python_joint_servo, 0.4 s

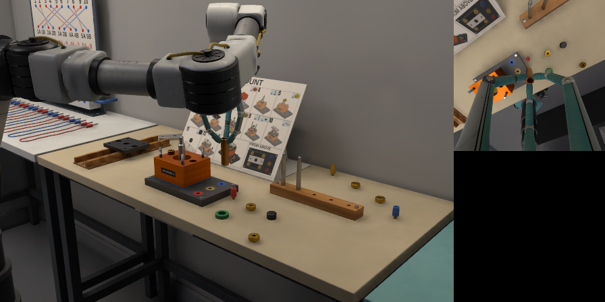R joints 99 101 -81 108 -87 104 4, 337 -515 173, 0 -1 -100, -100 -6 0, 14, tips 0 -12 198, 12 8 199, -12 8 199. Torso joints 313. Base. Camera -829 -868 532, 91 27 -31, 28 -96 -1
arm.servo_j([1.736, 1.757, -1.421, 1.888, -1.524, 1.817, 0.074])
arm.gripper.move(0.014)
arm.move_thumb(0.000, -0.012, 0.198)
arm.move_index(0.012, 0.008, 0.199)
arm.move_middle(-0.012, 0.008, 0.199)
torso.move(0.313)
base.move(0.000, 0.000, 0.000)

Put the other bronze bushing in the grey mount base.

arm.servo_j([1.696, 1.514, -1.389, 1.955, -1.482, 1.799, 0.390])
arm.gripper.move(0.000)
arm.move_thumb(0.000, -0.002, 0.195)
arm.move_index(-0.005, -0.003, 0.192)
arm.move_middle(0.004, -0.002, 0.192)
